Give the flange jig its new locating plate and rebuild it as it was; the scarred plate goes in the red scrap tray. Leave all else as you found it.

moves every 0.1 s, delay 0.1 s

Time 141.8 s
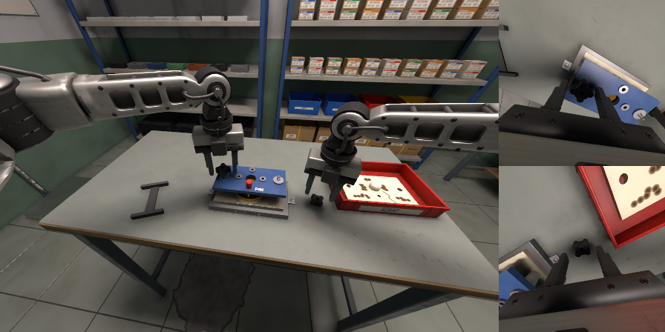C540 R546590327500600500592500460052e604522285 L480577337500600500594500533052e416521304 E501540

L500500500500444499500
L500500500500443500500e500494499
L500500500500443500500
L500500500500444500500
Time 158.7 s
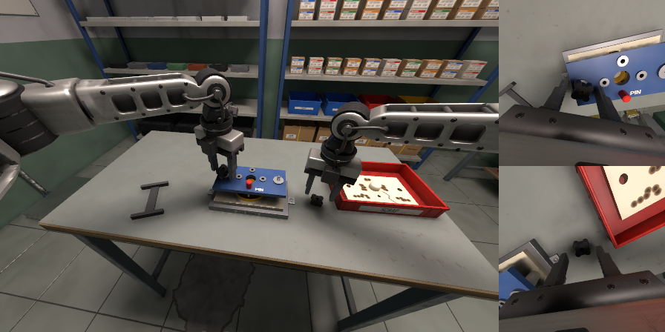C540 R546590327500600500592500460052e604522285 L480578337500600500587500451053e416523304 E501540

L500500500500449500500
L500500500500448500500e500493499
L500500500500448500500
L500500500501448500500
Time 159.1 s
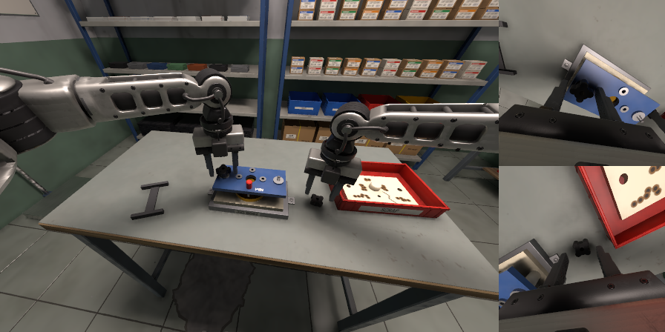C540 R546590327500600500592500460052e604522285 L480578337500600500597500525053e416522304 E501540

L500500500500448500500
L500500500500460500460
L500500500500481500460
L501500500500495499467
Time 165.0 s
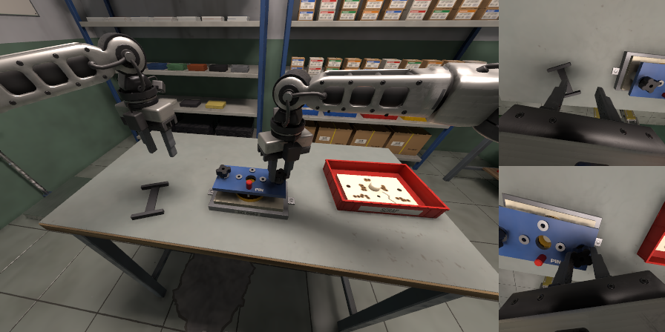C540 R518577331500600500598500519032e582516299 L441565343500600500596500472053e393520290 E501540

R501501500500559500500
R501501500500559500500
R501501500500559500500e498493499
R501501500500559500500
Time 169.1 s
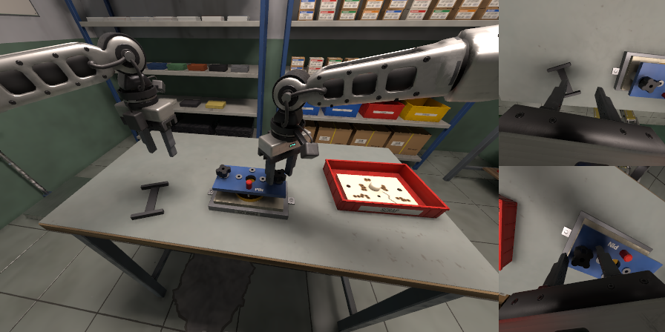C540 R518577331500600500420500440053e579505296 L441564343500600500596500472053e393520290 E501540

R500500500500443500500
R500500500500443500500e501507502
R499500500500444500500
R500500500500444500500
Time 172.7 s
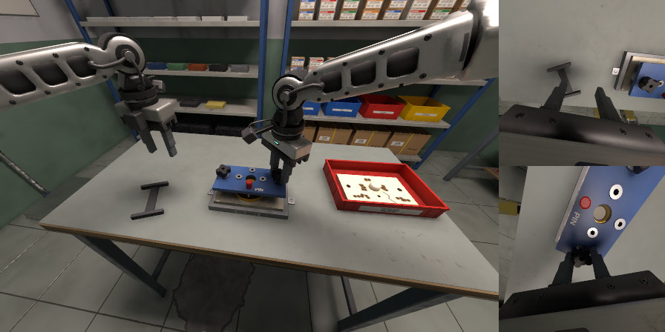C540 R518577331500600500457500590032e573496293 L441564343500600500596500472053e393520290 E501540

R500500499500521500500
R500500499500506500500
hold
hold
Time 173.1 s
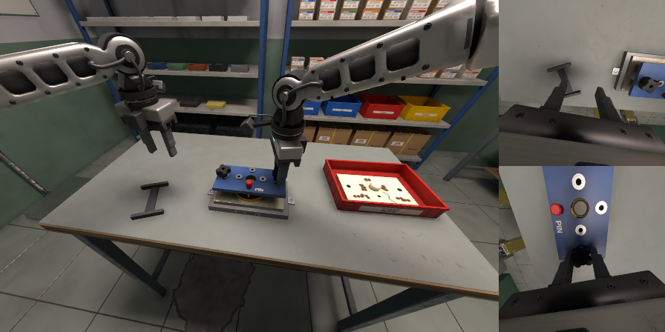C540 R518577331500600500496500600032e571493292 L441565343500600500596500472053e393520290 E501540

R500500500500499500521
hold
hold
R500500500
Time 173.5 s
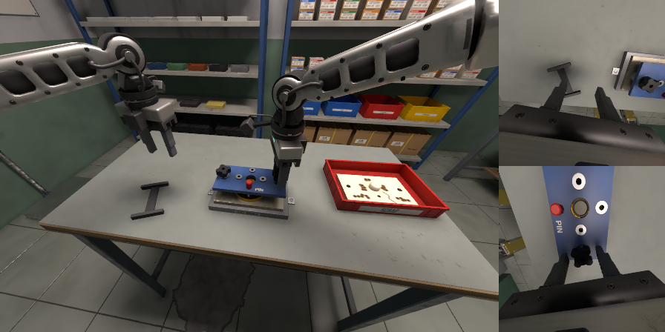C540 R518577331500600500496500600053e571493292 L441564343500600500596500472053e393520290 E501540

R500500500500487500500
R500500500500465500500
R500500500500449500500
R500500500500444500500
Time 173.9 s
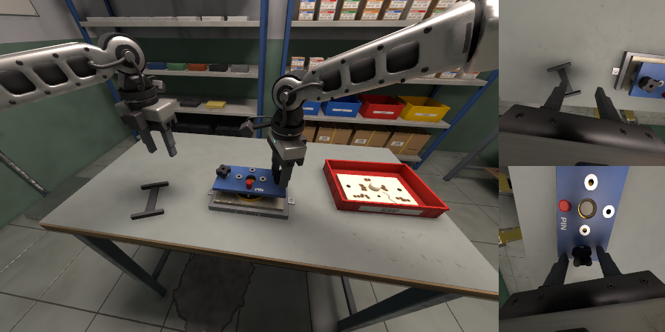C540 R518577331500600500472500596053e573495293 L441564343500600500596500472053e393520290 E501540

R500500500500443500500
R500500500500443500500
R500500501501444500500e505508502
R500500500501444500500
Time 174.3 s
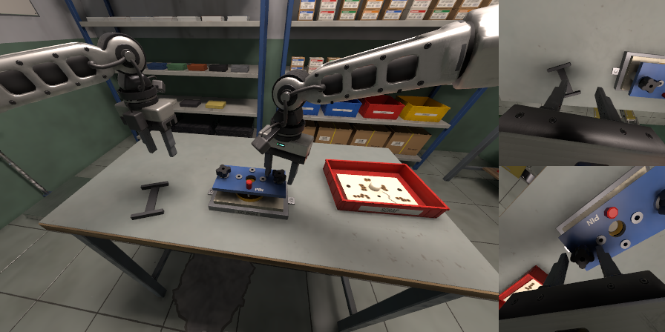C540 R518577331500600500409500541053e576500295 L441564343500600500596500472053e393520290 E501540

R500500500500443500500
R501501500499443500500
R500501500500444500500
R499500500500444500500e503507502
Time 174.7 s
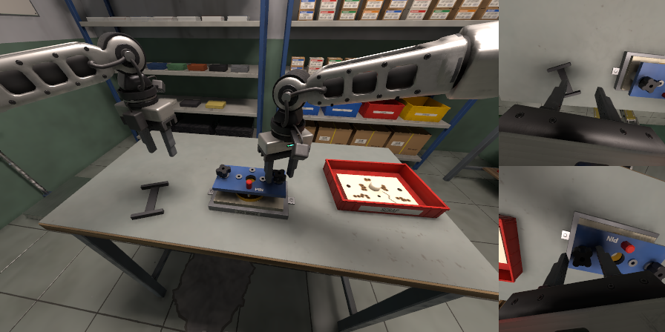C540 R518577331500600500409500458053e579505296 L441564343500600500596500472053e393520290 E501540

R500500500500443500500
R500500500500443500500
R500500500500444500500
R500500500500444500500
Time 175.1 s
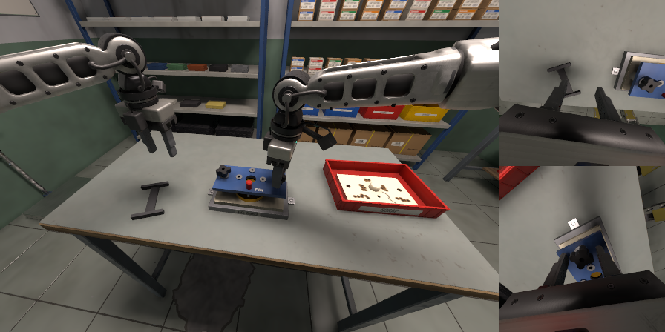C540 R518577331500600500472500404053e580509297 L441565343500600500596500472053e393520290 E501540

R500500500500443500500e501505501
R500500500500443500500
R500500500500444500500
R500500500500444500500
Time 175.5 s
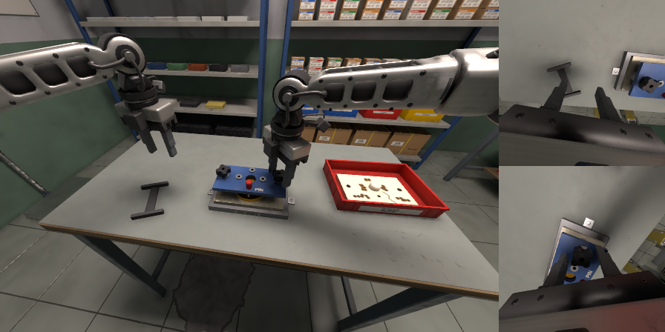C540 R518577331500600500554500416053e581512298 L441565343500600500596500472053e393520290 E501540

R500500500500443500500
R500500500500443500500e500504501
R500500500500456500460
R500500500500479500460
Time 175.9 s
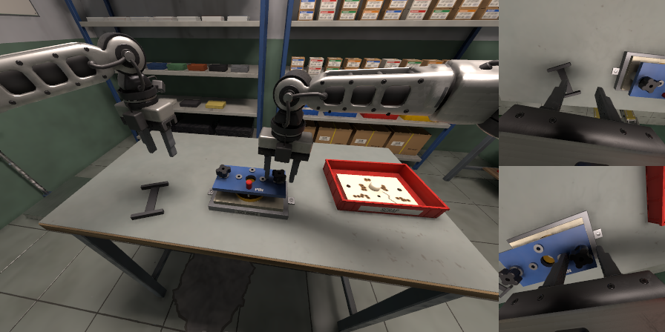C540 R518577331500600500599500486053e582515298 L441564343500600500596500472053e393520290 E501540

R501500499500495499467
hold
R501501500500513500500
R501501500500536500500
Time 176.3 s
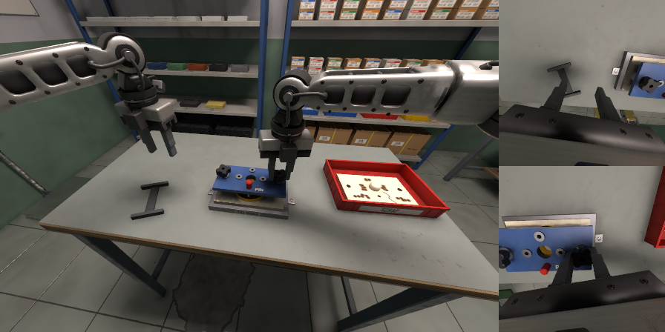C540 R518577331500600500600500505032e582515298 L441564343500600500596500472053e393520290 E501540

R501501500500552499500
R501501500500557500500e498492499
R501501500500557500500
R501501500499557500500
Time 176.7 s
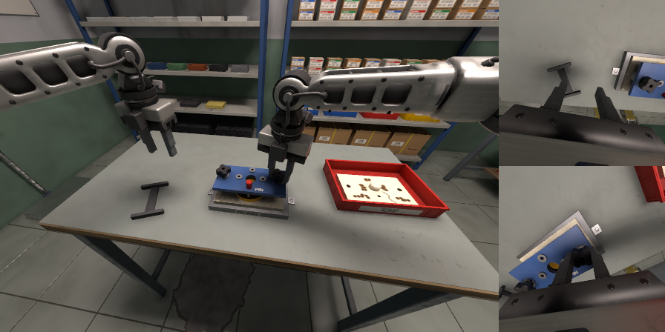C540 R518577331500600501581500441032e581514298 L441564343500600500596500472053e393520290 E501540

R501501500499557500500
R501501500500557500500e498491498
R501501499500557500500
R501501499500557500500
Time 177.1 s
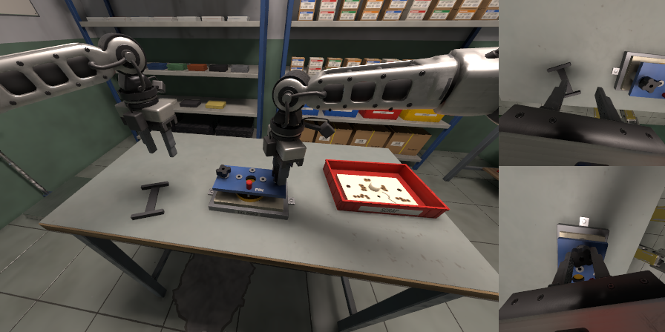C540 R518577331500600500508500400032e581511298 L441565343500600500596500472053e393520290 E501540

R501501499500556500500e497492498
R501501499500556500500
R501501499500557501500e497489497
R501501499500557501500
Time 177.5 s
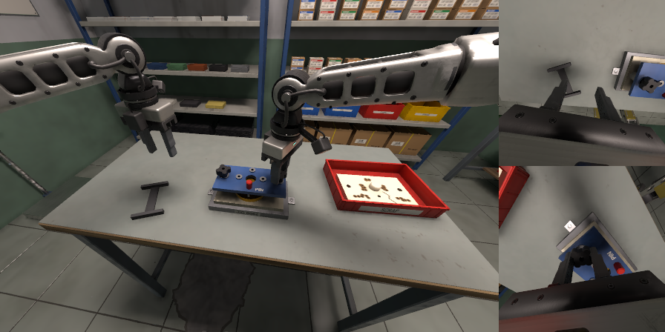C540 R518577331500600500431500428032e579507297 L441564343500600500596500472053e393520290 E501540

R501501499500557500500
R501501499500557500500
R501501499500556500500
R501501499500556500500e494487496
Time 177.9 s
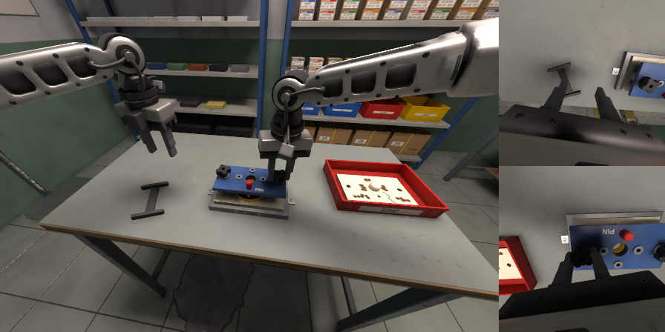C540 R518577331500600500400500506032e577503296 L441565343500600500596500472053e393520290 E501540

R501501499500557500500
R501501499500557500500
R501501499500557500500
R501501499500557500500
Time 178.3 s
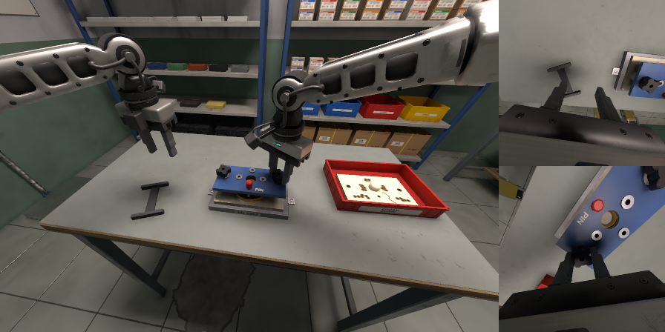C540 R518577331500600500439500579032e575498294 L441565343500600500596500472053e393520290 E501540

R501501499500544500500
R501500500500521500500
hold
hold
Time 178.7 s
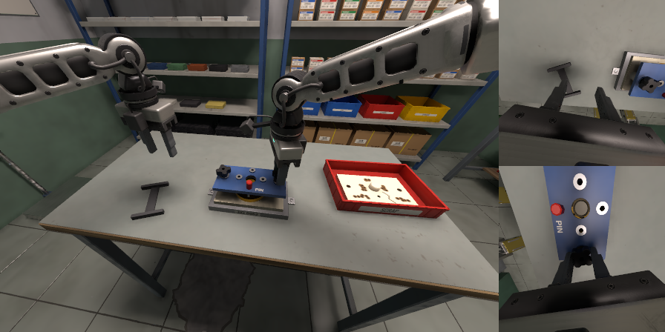C540 R518577331500600500496500600032e572494293 L441565343500600500596500472053e393520290 E501540

R501500500501500500521
hold
R500500500
hold
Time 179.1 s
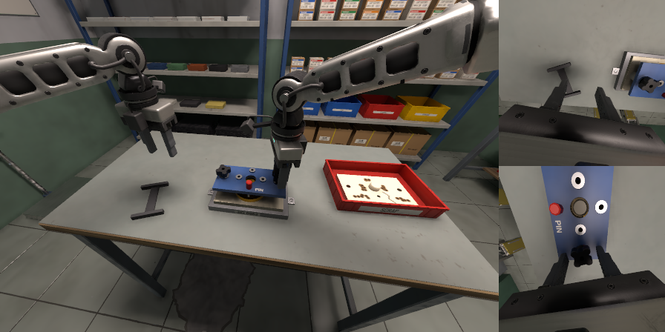C540 R518577331500600500497500600053e572494293 L441565343500600500596500472053e393520290 E501540

R499500500500495500500
R499500500500476500500
R500500500500455500500e506508503
R501500500500445500500
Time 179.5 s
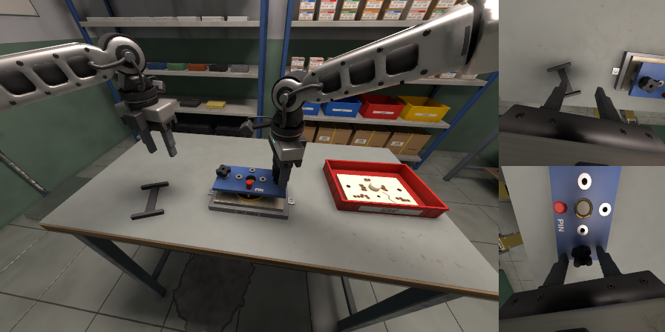C540 R518577331500600500472500596053e574496294 L441565343500600500596500472053e393520290 E501540

R500500499500444500500
R500500500500444500500
R500500500500443500500
R500501500500443500500
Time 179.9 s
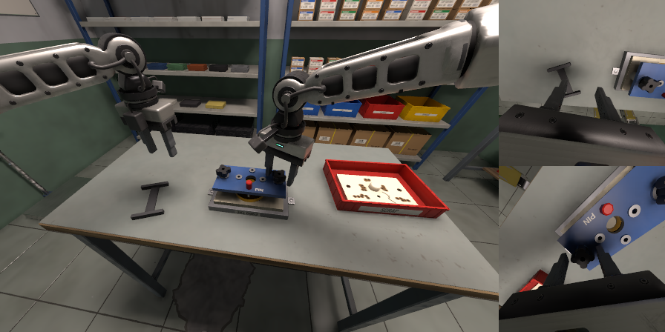C540 R518577331500600500414500551053e576500295 L441565343500600500596500472053e393520290 E501540

R500501500500444500500e502509503
R500500500500444500500
R500500500500443500500
R500500500500443500500
